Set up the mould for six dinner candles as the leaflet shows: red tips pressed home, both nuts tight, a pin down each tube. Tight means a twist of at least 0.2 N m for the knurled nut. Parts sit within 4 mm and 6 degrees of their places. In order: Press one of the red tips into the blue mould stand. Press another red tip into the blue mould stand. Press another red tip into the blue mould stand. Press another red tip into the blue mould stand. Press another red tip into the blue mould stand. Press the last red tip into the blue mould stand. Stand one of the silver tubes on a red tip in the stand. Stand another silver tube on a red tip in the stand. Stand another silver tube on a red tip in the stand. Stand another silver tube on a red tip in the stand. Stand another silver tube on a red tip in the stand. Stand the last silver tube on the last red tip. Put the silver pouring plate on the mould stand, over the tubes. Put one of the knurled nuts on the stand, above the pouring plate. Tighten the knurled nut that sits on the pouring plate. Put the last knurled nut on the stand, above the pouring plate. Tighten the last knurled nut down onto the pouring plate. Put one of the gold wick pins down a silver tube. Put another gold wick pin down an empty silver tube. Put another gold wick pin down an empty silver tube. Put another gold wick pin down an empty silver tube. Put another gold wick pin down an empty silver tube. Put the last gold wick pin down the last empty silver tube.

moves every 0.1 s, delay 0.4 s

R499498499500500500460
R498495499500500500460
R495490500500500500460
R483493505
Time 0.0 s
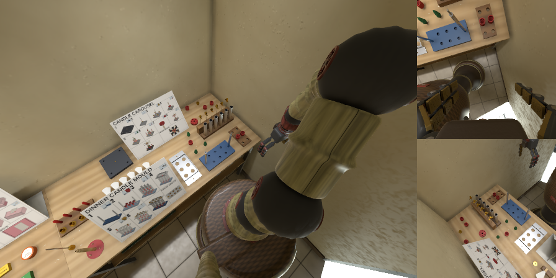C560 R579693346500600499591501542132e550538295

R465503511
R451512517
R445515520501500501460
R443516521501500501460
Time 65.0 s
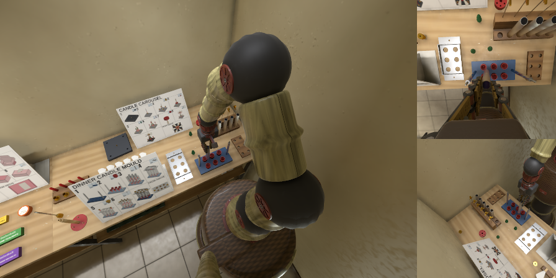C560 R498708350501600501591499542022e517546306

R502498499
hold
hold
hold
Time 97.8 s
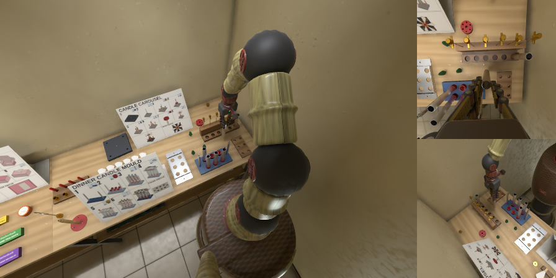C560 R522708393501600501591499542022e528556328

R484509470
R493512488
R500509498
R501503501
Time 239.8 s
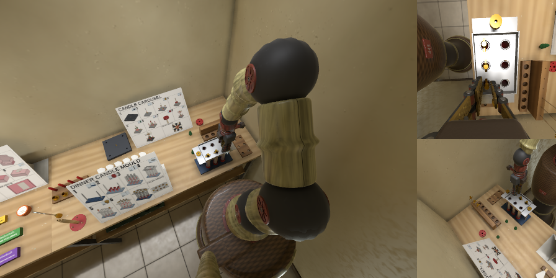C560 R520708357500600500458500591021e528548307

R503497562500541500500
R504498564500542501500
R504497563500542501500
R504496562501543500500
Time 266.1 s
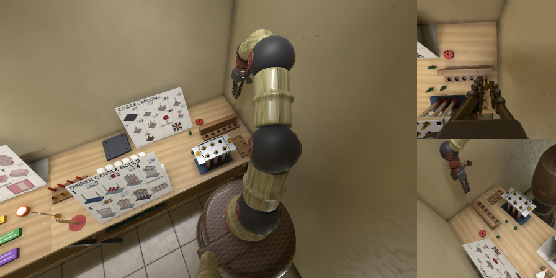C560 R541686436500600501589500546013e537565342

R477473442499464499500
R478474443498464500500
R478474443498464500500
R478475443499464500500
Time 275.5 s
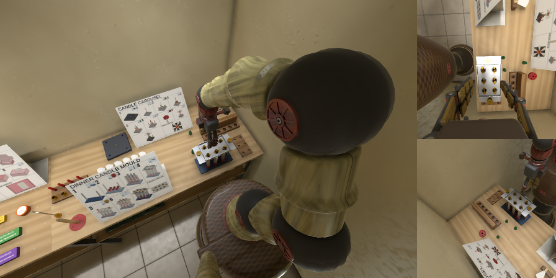C560 R498675351500600500458500591070e528535280

hold
hold
hold
hold
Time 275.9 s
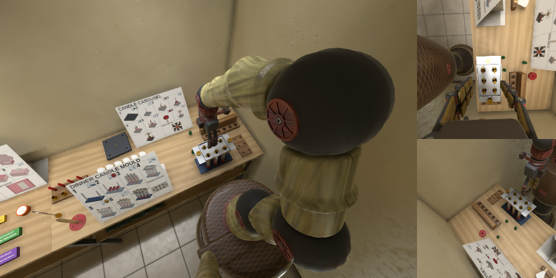C560 R498675352500600500458500591070e528535280

hold
hold
hold
hold
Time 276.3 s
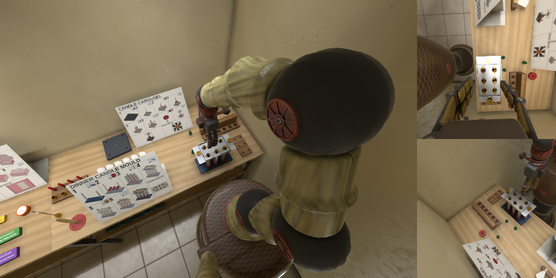C560 R498675352500600500458500591070e528535280

done
